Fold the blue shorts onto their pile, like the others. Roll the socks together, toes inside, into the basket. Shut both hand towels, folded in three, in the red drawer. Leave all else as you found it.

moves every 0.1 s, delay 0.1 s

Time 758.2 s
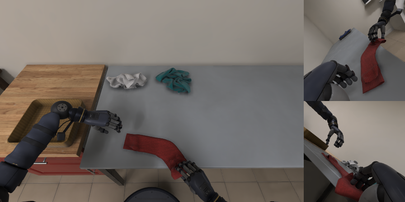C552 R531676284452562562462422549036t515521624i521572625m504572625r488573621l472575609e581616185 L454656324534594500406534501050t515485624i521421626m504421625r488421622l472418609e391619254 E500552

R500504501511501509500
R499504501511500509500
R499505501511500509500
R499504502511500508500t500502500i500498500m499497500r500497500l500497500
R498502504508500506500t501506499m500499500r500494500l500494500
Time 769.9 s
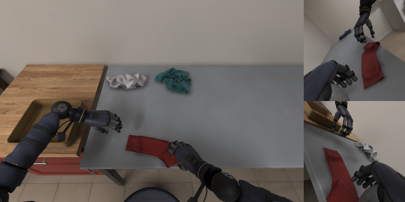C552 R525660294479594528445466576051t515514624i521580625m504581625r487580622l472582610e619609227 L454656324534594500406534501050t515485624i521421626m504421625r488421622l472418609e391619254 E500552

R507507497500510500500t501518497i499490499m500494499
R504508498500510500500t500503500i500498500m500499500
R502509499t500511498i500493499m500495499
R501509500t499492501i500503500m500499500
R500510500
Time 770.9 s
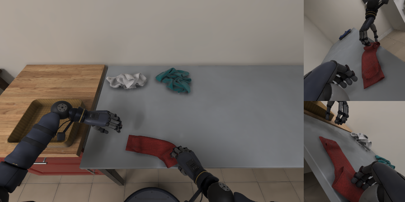C552 R527669293483594530455466582044t515518624i521576625m504576626r487577622l472579610e613613218 L454656324534594500406534501050t515485624i521421626m504421625r488421622l472418609e391619254 E500552

hold
hold
R500500500501500500500t500502500i500499500m500498499r500498500
R499500501502500501500t500503500m500499500r500494500l500494500
R499500501503500501500t501508499i500497500m500498499
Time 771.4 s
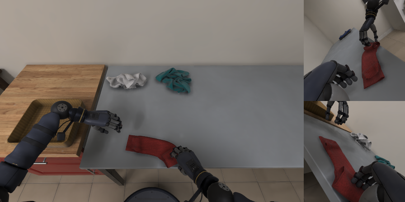C552 R527669294482593531455464582041t515519624i521576625m504575625r487575622l472578610e613614217 L454656324534594500406534501050t515485624i521421626m504421625r488421622l472418609e391619254 E500552

R500500501503501501500t500504500i500496500m500496500r500496500l500497500
R499501501503501502500t500503500m500495500l500498500
R499501501503500502500t500502501i500496501r500497500l500496500
R499500501503500502500i500496500m500496500
R500500501504500502500t500504500i500495500m500495500r500496500l500496500
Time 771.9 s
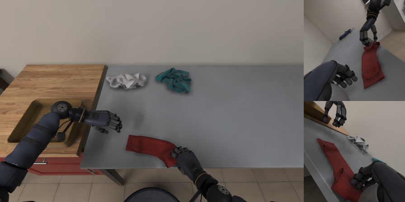C552 R526669294480591537457458580030t515525625i521570626m504570625r487569622l472571610e610615212 L454656324534594500406534501050t515485624i521421626m504421625r488421622l472418609e391619254 E500552

R500500501505500503500t500502499i500498499m500499500r500495500l500495500
R499501501505500503500t500508498i500496499m500499499r500495500e490502486
R499501501506500503500t501512497i500493499m500498499l500496499
R499499502507500504500t501513497i500493499m500497499
R498498503508500505500l500499500
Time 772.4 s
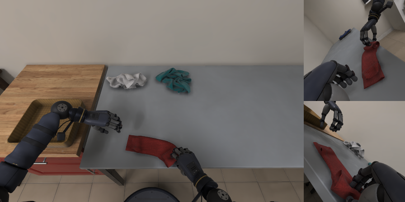C552 R526669296474585546459447574013t516536622i521563624m504566624r487563622l472564609e602616201 L454656324534594500406534501050t515485624i521421626m504421625r488421622l472418609e391619254 E500552

R499500501507500504500t500506499i500496499m500497500r500498500l500499500
R500503499507500503500l500498500
R501504498507500503500t500505499i500495499r500498500
R500504498508500504500i500494499m500497500r500498500l500498500
R500502500511500507500t500506498r500497500l500498500
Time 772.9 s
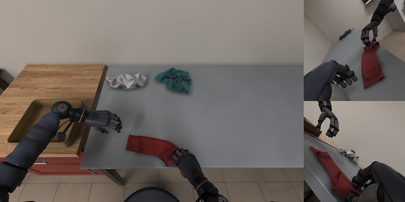C552 R526670296468575558463434566009t516539622i521562625m504564625r487561622l472562609e566619183 L454656324534594500406534501050t515485624i521421626m504421625r488421622l472418609e391619254 E500552

R501501500512500507500m500497499e464503501
R500499501t500507498i500494498m500497499l500498500
R500499501502500501500e503501501
Rr500499500e505501500
Ri499493498m500497499
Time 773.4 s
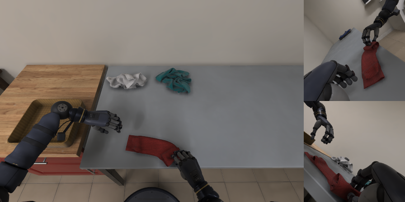C552 R526669296464566566468425558008t516539622i521561625m504562625r487559622l472560609e557620183 L454656324534594500406534501050t515485624i521421626m504421625r488421622l472418609e391619254 E500552

Rr500498500
hold
hold
R499498501497500498500l501499500 L497499500
R499497502494499497500e529498500 L494498500500499499500
R499495502492498495500t501507498e550498506 L490497500500497499500
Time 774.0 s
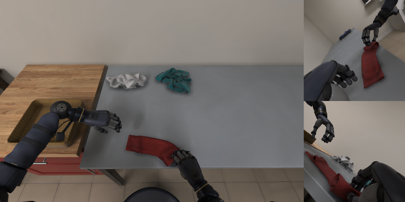C552 R526669296465570562466429561007t516539622i521561625m504562625r487558622l473559609e563619183 L453655324534594500406534500050t515485624i521421626m504421625r488421622l472418609e391619253 E500552

R498494503490498494500e568497517 L488497500500497500500
R497493503489499494500m500497499 L488496500500497500500
R497492504490499495500i500493498e587493556 L488497500500497499500
R498493504489499494500t500508497e575491568 L488497500500497499500
R499495504487498492500e557490571 L486497500500497499500
